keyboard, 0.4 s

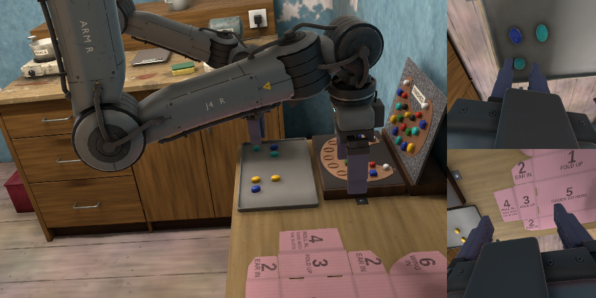R 157 408 631, 0 100 0, -7 0 -100, 94. L 18 561 1071, 0 100 0, -36 0 -93, 27. Base. Camera 609, -6 48 88, 99 13 0

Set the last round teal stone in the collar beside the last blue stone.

L> a7 f7 w4
